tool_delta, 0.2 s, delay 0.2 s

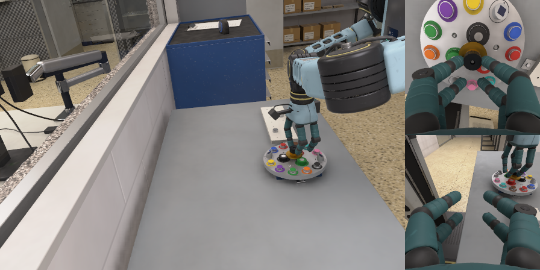R 348 421 1010, 7 27 -96, -100 0 -7, 30, tips 19 -23 131, 19 23 131, -19 23 131, -19 -23 131. L 219 468 778, 0 100 0, -24 0 97, 21, tips 18 19 132, 19 -19 131, -19 -17 131, -19 15 131. Base. Camera 531, -5 46 89, 99 11 0

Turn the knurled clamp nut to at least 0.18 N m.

R500500500500500500499t500500500i500500500m500500500r500500500 L500498500500500515501t499501500i500500499m500507500r500491500 B500500500
